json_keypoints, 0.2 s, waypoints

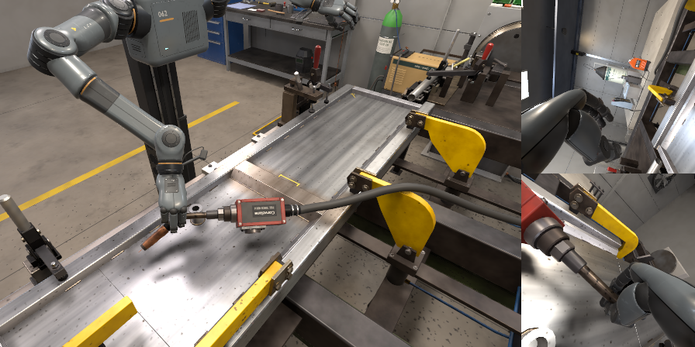R 602 -452 180, -9 -14 -99, 80 -59 1, 0, tips 13 47 120, 24 50 122, 6 58 125, -14 43 57. L 550 501 494, 40 61 -69, -90 14 -40, 38, tips 17 -20 124, 26 -74 125, 6 -74 124, -15 -75 121. Camera 1114 -736 787, -49 61 -63, 77 63 1
{"right": {"points": [612.8, -435.8, 298.2, 593.9, -446.1, 179.8, 610.0, -458.0, 179.9], "thumb": [12.7, 46.7, 119.5], "index": [23.8, 49.6, 122.2], "middle": [5.6, 58.3, 125.3], "ring": [-13.6, 43.2, 56.5]}, "left": {"points": [502.1, 428.1, 576.1, 524.0, 505.1, 482.1, 576.6, 496.8, 505.6], "thumb": [16.7, -19.5, 123.8], "index": [26.0, -74.1, 124.7], "middle": [5.6, -74.3, 124.4], "ring": [-15.0, -74.5, 121.3]}}

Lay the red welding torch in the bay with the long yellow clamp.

{"right": {"points": [597.6, -454.7, 279.4, 578.3, -464.5, 161.0, 594.0, -476.9, 161.2], "thumb": [21.3, 72.8, 105.4], "index": [22.7, 38.5, 116.9], "middle": [5.6, 37.2, 114.2], "ring": [-13.5, 43.5, 56.8]}, "left": {"points": [502.3, 428.2, 576.0, 524.2, 505.4, 482.1, 577.0, 497.1, 505.7], "thumb": [16.6, -19.7, 124.0], "index": [26.2, -74.2, 124.6], "ring": [-15.2, -74.3, 121.1]}}
